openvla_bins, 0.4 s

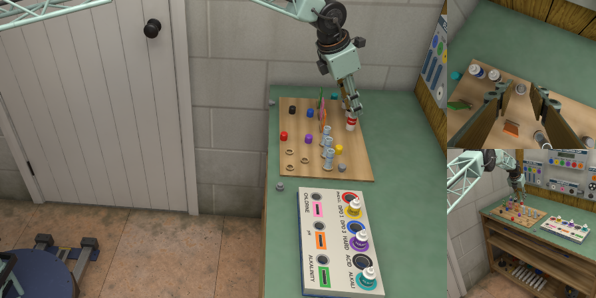R 411 -137 1288, 42 65 63, 16 63 -76, 40. Camera 821, 0 -77 -64

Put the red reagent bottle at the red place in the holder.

128 143 140 128 128 128 58
